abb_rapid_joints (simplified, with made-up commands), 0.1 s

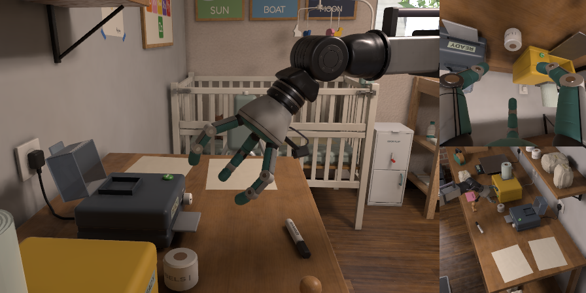R joints -21 54 94 -1 -48 -59, 767 268 189, 62 23 -75, 4 94 33, 91, tips 0 -54 147, 46 27 147, -46 27 147. Torso joints 749. Camera 722 811 408, 8 -95 -30, -100 -8 -1
MoveAbsJ [-21.1,53.9,93.9,-0.8,-48.0,-59.5], v10, fine, tool0;
g_MoveTo 91.3;
Set_thumb [0.0,-53.8,146.9];
Set_index [46.5,26.6,147.0];
Set_middle [-46.5,26.5,147.0];
Set_torso [749.0];

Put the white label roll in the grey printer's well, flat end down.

MoveAbsJ [-21.1,54.3,94.4,-0.9,-48.1,-59.4], v200, fine, tool0;
g_MoveTo 91.5;
Set_thumb [0.0,-53.6,146.9];
Set_index [46.8,26.7,147.0];
Set_middle [-46.9,26.6,147.0];
Set_torso [721.0];
